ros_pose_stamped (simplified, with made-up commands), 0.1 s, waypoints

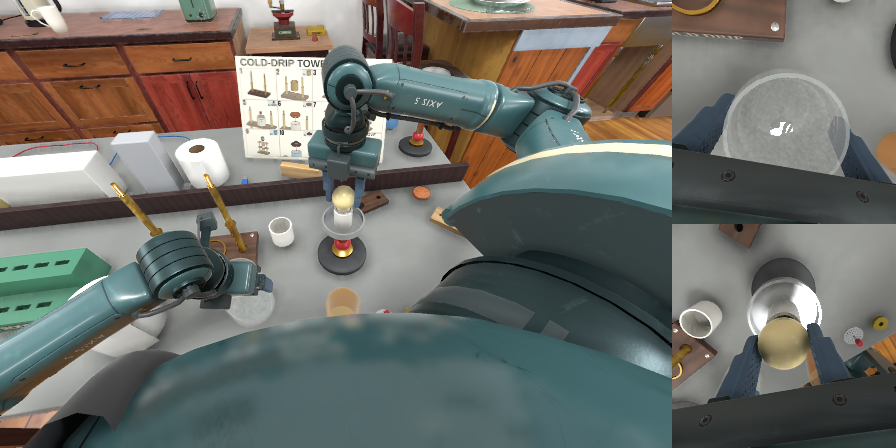R 355 -272 204, 0 0 -100, -82 -58 0, 44. L 370 -37 94, 26 -21 -94, -62 -78 0, 92. Base. Head -38 50. Camera 89 -47 537, 51 -39 -77, -61 -79 0
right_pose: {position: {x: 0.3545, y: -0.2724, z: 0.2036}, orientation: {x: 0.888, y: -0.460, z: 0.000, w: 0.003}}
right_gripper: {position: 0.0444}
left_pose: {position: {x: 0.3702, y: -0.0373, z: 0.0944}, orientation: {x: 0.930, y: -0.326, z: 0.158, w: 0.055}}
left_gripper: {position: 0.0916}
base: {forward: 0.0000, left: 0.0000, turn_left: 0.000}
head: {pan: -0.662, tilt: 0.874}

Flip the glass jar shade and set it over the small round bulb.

right_pose: {position: {x: 0.3563, y: -0.2731, z: 0.2006}, orientation: {x: 0.774, y: -0.634, z: 0.001, w: 0.004}}
right_gripper: {position: 0.0412}
left_pose: {position: {x: 0.3700, y: -0.0378, z: 0.0952}, orientation: {x: 0.927, y: -0.333, z: 0.161, w: 0.053}}
left_gripper: {position: 0.0818}
base: {forward: 0.0001, left: 0.0002, turn_left: 0.000}
head: {pan: -0.660, tilt: 0.873}
